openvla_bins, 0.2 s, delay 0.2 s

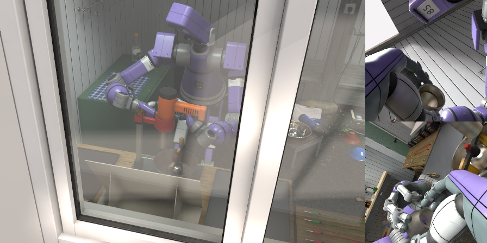R -72 -61 1782, 89 -14 44, 39 73 -56, 50, tips 15 14 125, 24 80 126, 6 79 126, -10 41 65. L -50 -63 1789, -89 -20 41, -5 94 35, 39, tips 15 -18 124, 24 -73 126, 6 -72 125, -10 -42 56. Base. Camera 1087, 5 -86 -51

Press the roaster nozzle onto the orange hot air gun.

117 130 122 128 128 128 135 128 128 128 128 128 128 128 128 128 128 128 128 128 128 128 128 128 128 64 128 128 128 128 128 128 128 128 128 128 128 128 128 128 128
